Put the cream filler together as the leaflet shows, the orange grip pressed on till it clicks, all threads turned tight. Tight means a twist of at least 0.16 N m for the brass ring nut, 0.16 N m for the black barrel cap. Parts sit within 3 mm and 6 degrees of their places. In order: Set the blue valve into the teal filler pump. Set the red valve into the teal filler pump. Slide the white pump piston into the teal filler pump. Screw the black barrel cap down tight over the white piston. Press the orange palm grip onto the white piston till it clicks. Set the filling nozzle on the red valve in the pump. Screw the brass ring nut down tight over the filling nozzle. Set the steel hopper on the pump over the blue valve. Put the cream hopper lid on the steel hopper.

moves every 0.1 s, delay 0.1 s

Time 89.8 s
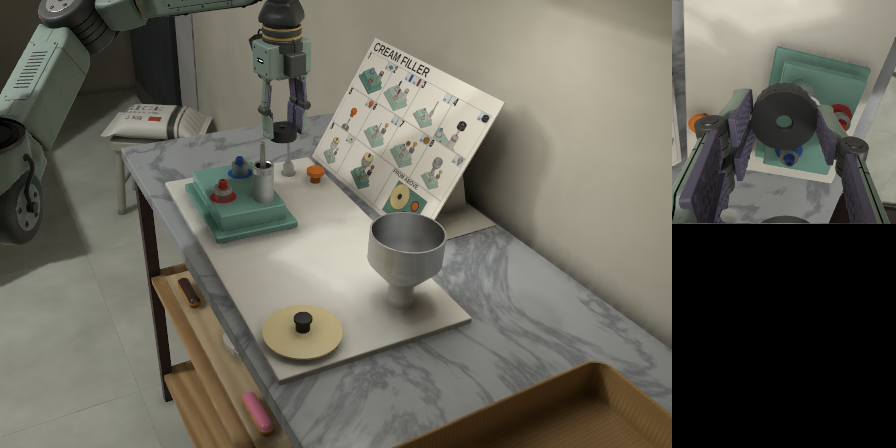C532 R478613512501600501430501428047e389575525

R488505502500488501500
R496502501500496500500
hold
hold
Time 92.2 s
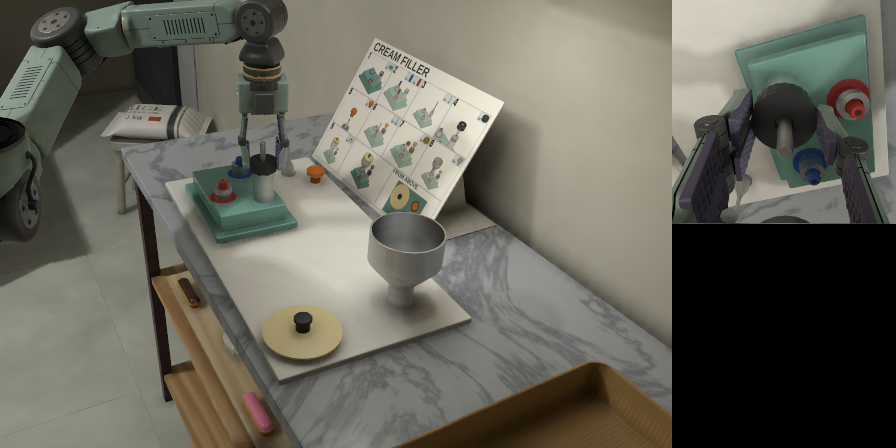C532 R474630513499600499400499503047e388590532

R500503499500562500500e503509503
R500502499500562500500e502507502
R500502500500561500500e500502501
R500502500500558500500
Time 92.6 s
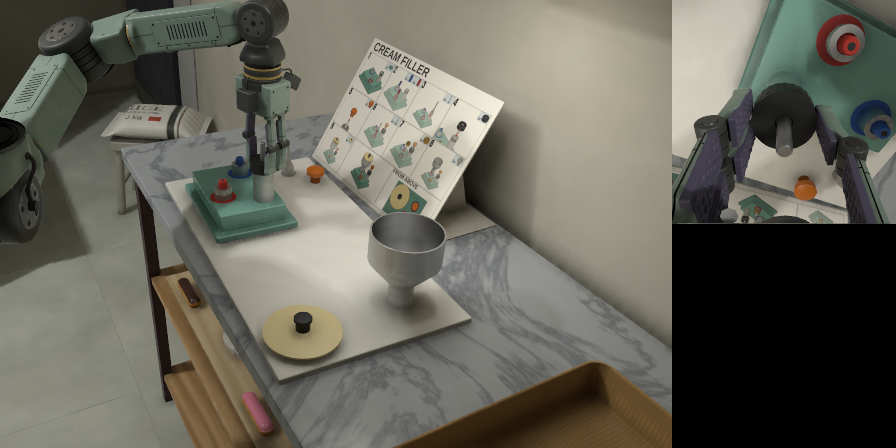C532 R474630513499600500438499578047e389593533

R500502500500546500500e499499500
R500502500500530500500e496494498
R500502500500522500500
R500502500500521500500
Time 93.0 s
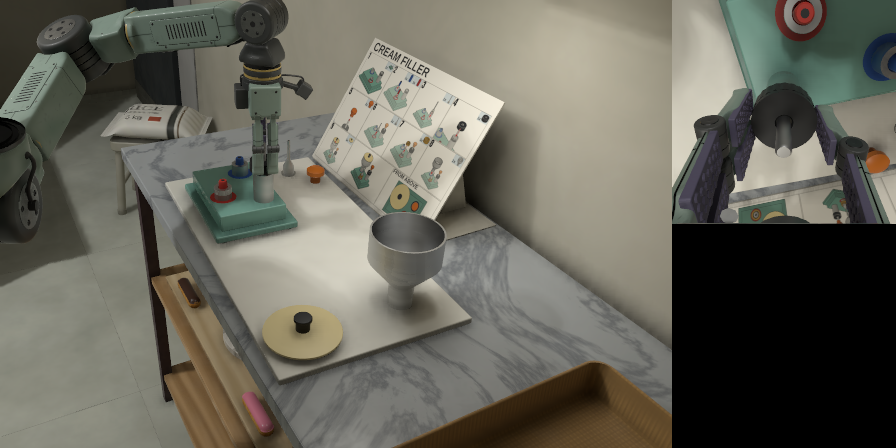C532 R474631513499600501485499599047e389592533

R500502500500520500500
R500502500500523500500e500503501
R500502500500537500500e498497499
R500502500500552500500e497499500
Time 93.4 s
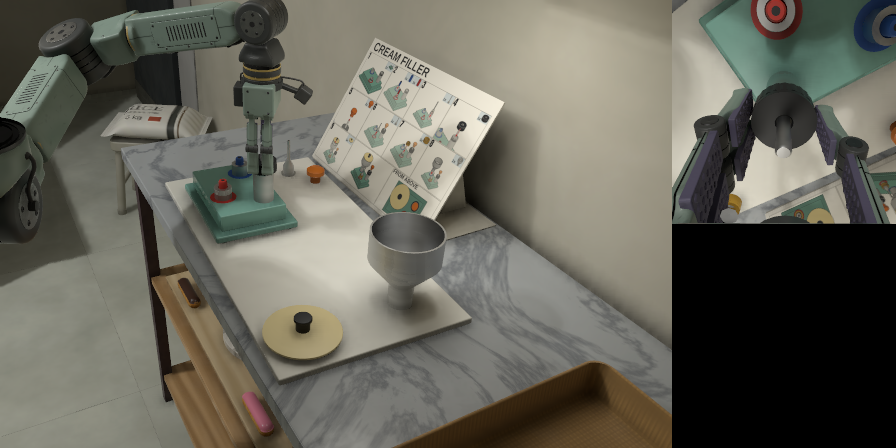C532 R474631513500600501522499598047e389593533

R500502500500560500500e497499500
R500502500500561500500e499500500
R500502500501561500500e498499500
R500502500501561500500
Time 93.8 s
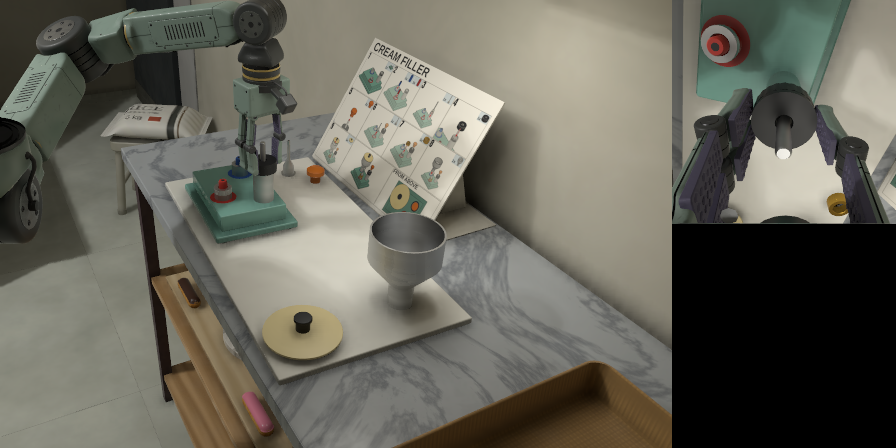C532 R474631513500600501588499547047e388592533

R500502500501561500500e498502501
R500502500500560500500e499501500
R500502500500562500500e497497499
R500502500500561500500e499503501
